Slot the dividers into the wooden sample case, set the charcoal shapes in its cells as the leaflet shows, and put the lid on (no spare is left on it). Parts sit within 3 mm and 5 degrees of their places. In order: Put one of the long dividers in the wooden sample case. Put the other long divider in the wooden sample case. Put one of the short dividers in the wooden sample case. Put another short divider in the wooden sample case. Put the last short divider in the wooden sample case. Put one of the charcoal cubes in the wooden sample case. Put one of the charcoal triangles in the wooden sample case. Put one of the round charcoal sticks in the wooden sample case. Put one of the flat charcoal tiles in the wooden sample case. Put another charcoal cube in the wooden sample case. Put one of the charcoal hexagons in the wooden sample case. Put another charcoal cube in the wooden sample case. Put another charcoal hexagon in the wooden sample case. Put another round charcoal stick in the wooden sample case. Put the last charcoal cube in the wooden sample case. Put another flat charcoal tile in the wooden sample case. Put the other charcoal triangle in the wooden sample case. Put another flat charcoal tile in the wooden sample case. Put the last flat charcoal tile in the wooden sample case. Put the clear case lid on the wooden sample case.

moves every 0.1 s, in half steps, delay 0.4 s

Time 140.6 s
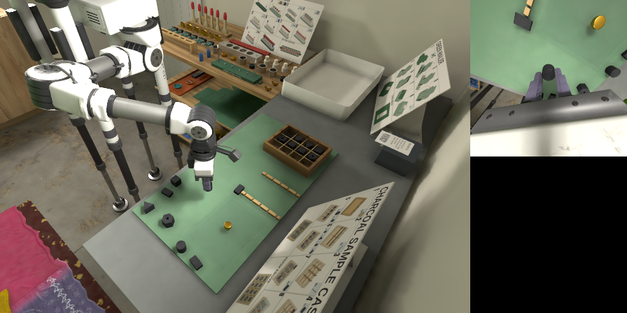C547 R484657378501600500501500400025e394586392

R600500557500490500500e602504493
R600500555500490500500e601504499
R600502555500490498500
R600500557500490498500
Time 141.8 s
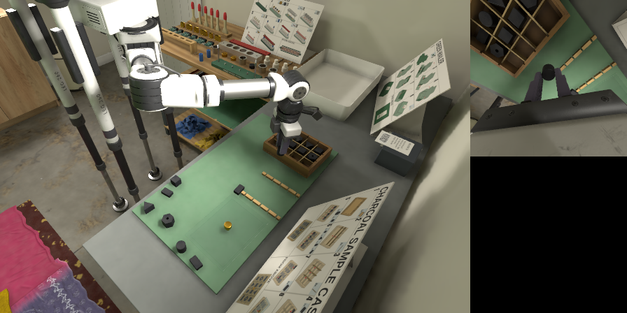C547 R542653411500600500522500403025e454587392

R507512504498498500500
R502502500
hold
hold
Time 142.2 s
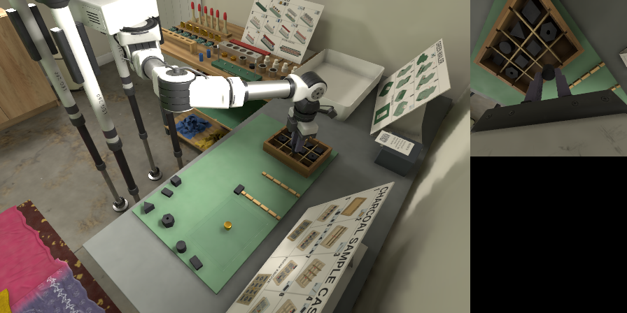C547 R555658418500600501526501404025e466592397

hold
hold
R499500498
hold
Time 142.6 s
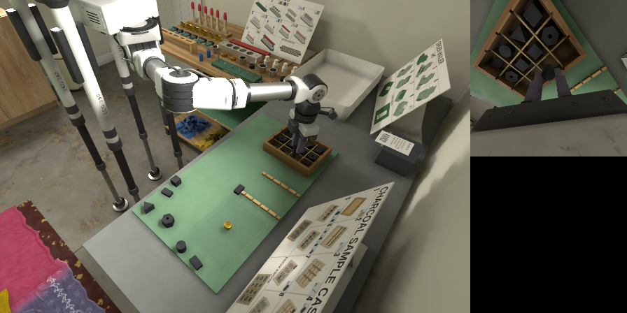C547 R555660419500600500527500404025e467592398

hold
hold
R502514500
R502530499
R500540498
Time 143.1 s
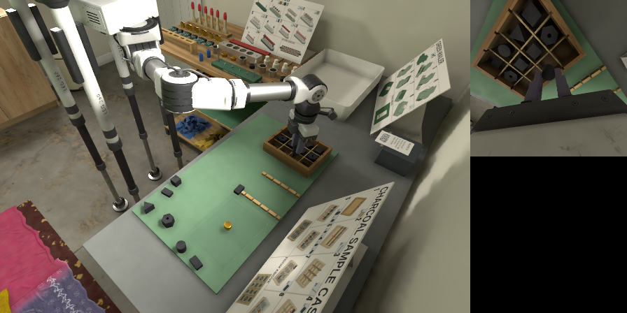C547 R555660418500600500527500404025e467592397

R500540500
R500532502
R500522500
R500512500
hold
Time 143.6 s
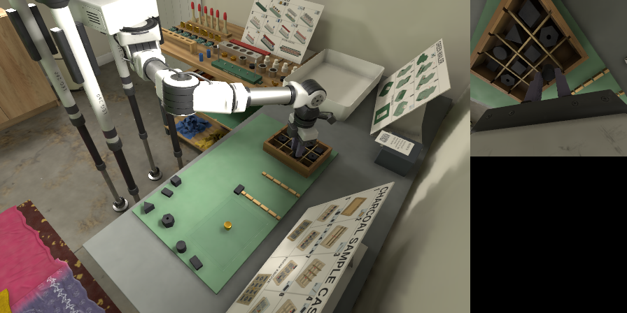C547 R556665418500600500527500404025e468595397

hold
hold
hold
hold
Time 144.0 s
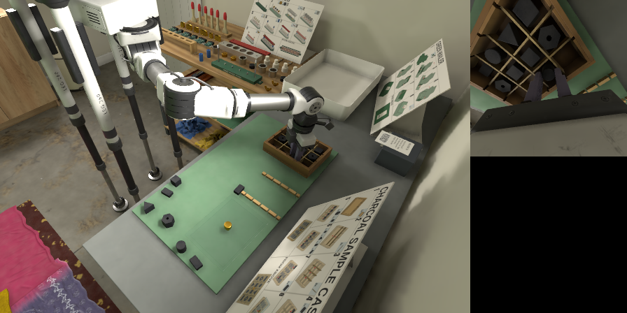C547 R556670418500600500527500404025e468597397

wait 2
R500502502502500500503
hold
R500502500500500500500
hold
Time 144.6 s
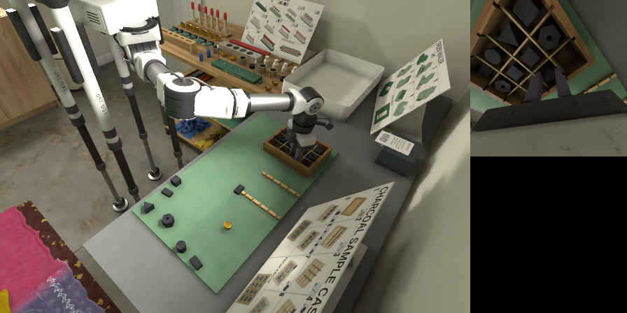C547 R556670418500600500527500404025e468597397

hold
hold
hold
R500482500
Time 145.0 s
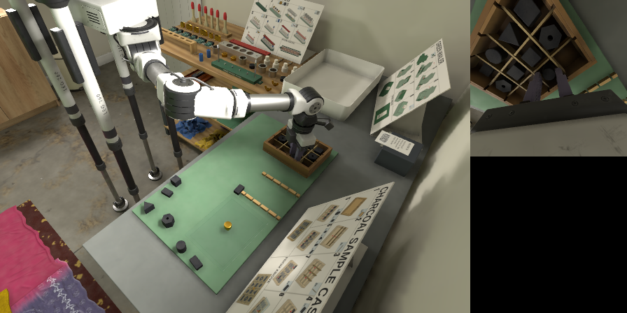C547 R555670418500600500527500404028e468597397

R498462500
R482446496500496500500
R462446489500490500500
R432454482500486500500
R411470477500484500500
R397486474502484500500
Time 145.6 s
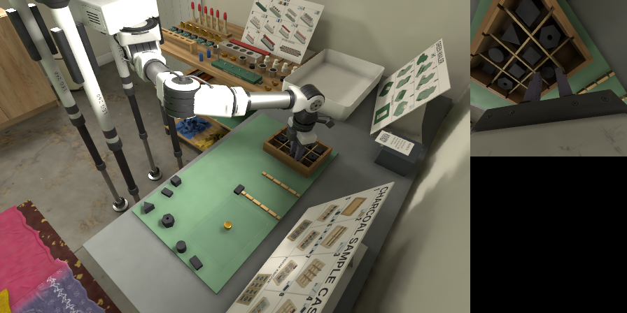C547 R555666418500600500527500404028e468596397

R393496473502482500500
R391500472500482502500
R391500472500484502500
R391500472501484502500
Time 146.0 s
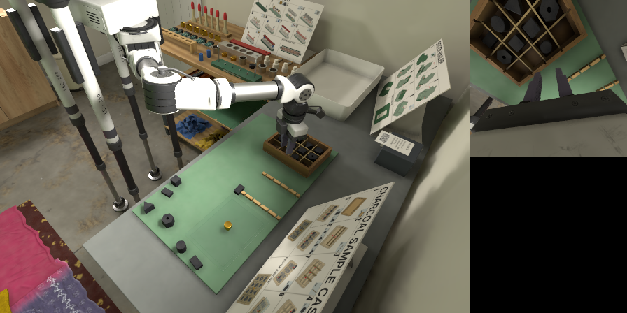C547 R543657415500600500535500407028e455590392

R391502472502482500500
R391502472502482500500
R391500472500484502500
R393500473500484502500
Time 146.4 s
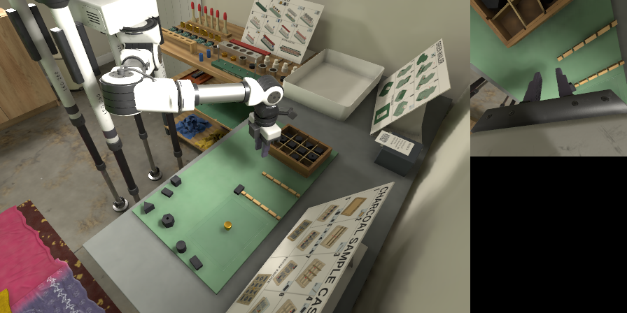C547 R522657409500600500546499411028e434587388

R393500473500482502500
R394500471502482500500
R392500470502484500500e390512540
R393502473500484500500e392514546
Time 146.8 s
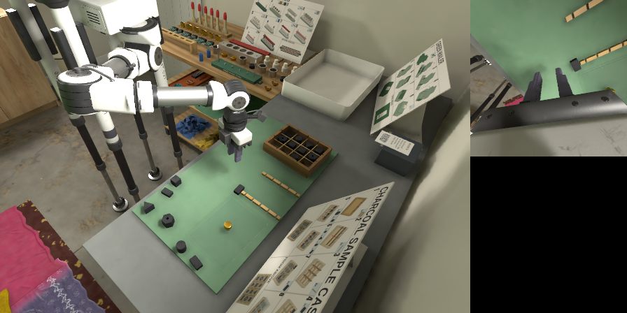C547 R499657404500600500557500418028e410587388

R395506473500484502500
R409516476500486502500
R425526480500488502500
R447532488500490500500
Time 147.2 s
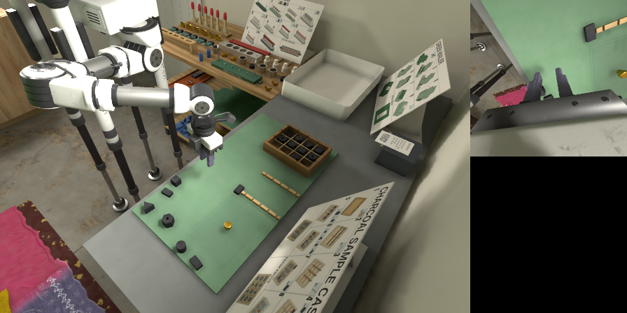C547 R478657398501600500566500425028e387588395

R467532492502492500500
R484520496
hold
R500500500
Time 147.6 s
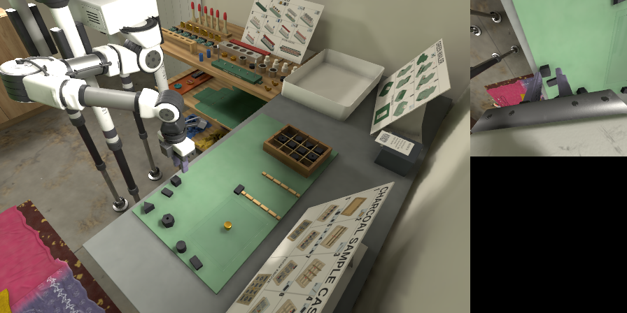C547 R459659393500600499574499433028e369591405

hold
R500500500500500500507
hold
hold
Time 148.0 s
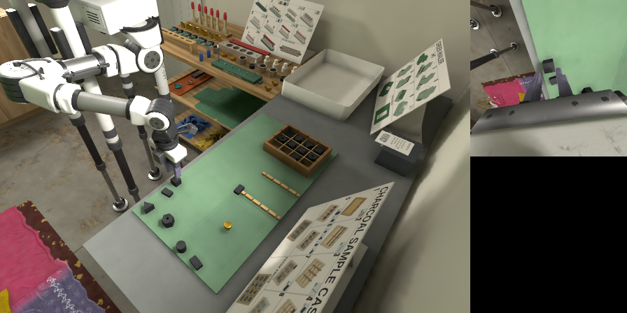C547 R455664392500600500576500435028e366593407

hold
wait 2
R500502500
R500508500
R500516500
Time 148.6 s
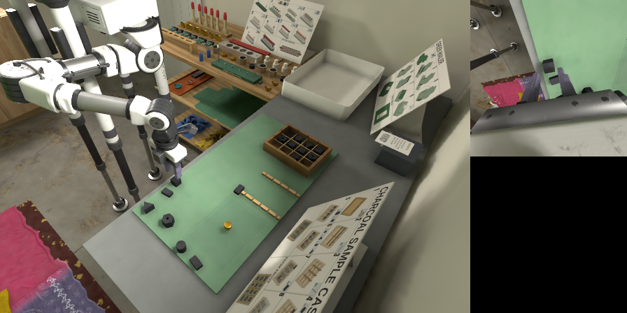C547 R455664392500600500576500435035e366593407

R500520500
R500520500
R500520500498500500500
R500520500
R500520500
